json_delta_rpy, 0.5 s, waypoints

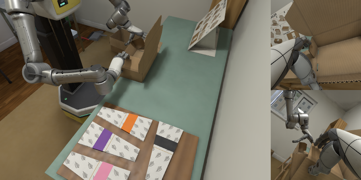R 556 -131 898, -3 76 -65, -3 65 76, 69, tips 12 8 134, 25 93 136, 6 93 135, -11 94 131. L 537 128 851, 17 -13 -98, -92 -38 -11, 104, tips 6 39 114, 25 -142 112, 6 -142 112, -11 -143 108. Base. Camera 947 -753 1525, -28 58 -76, 90 44 0

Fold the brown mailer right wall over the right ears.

{"right": {"position": {"x": 19.8, "y": 4.7, "z": -2.3}, "rotation": {"roll": -0.2, "pitch": 0.0, "yaw": 0.2}, "grip": 0.67, "thumb": {"thumb_x": 0.1, "thumb_y": -0.3, "thumb_z": 0.0}, "index": {"index_x": 0.0, "index_y": 0.2, "index_z": 0.0}, "middle": {"middle_x": 0.0, "middle_y": -0.2, "middle_z": 0.0}, "ring": {"ring_x": 0.0, "ring_y": 0.2, "ring_z": 0.0}}, "left": {"position": {"x": 3.1, "y": -6.2, "z": -10.1}, "rotation": {"roll": 0.2, "pitch": 0.6, "yaw": 4.7}, "thumb": {"thumb_x": 0.0, "thumb_y": 1.1, "thumb_z": -0.1}, "index": {"index_x": -2.1, "index_y": 12.8, "index_z": 7.8}, "middle": {"middle_x": 0.8, "middle_y": 0.0, "middle_z": -0.1}, "ring": {"ring_x": 0.1, "ring_y": 0.2, "ring_z": 0.2}}, "base": {"forward": 0.1, "left": -0.2, "turn_left": 0.0}}
